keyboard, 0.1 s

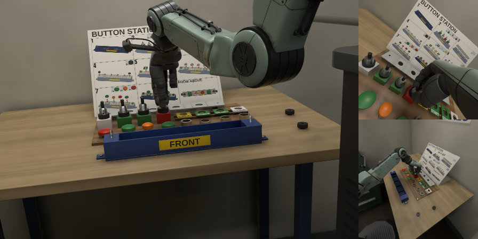R -67 268 1068, 0 100 0, -10 0 99, 13, tips 20 42 148, 31 74 149, 8 74 149, -13 49 71. Base. Camera 331, -2 29 96, 100 7 0

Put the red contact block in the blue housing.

> r5 s2 x12 ring 0 0 -2
